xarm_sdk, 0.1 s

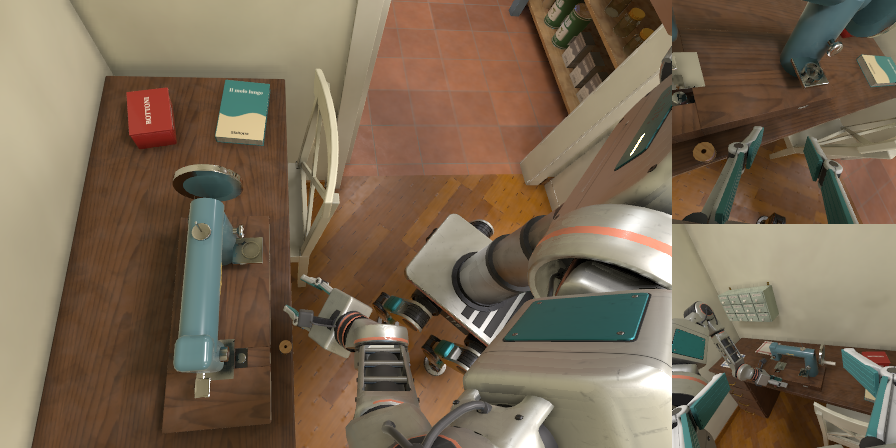R 356 48 676, 27 89 -35, 95 -30 -2, 144. L 382 482 121, 65 -4 -76, 21 -95 23, 59. Camera 280 613 918, 18 -35 -92, -75 -65 10
right.set_servo_cartesian([356.2, 48.4, 675.7, -177.1, -69.3, 70.0])
right.set_gripper_position(849)
left.set_servo_cartesian([381.6, 481.7, 121.0, 162.9, -37.8, 23.2])
left.set_gripper_position(350)

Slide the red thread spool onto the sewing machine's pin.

right.set_servo_cartesian([356.4, 48.6, 675.5, -177.1, -69.3, 70.0])
right.set_gripper_position(850)
left.set_servo_cartesian([339.9, 532.4, 94.0, 174.2, -40.0, 24.9])
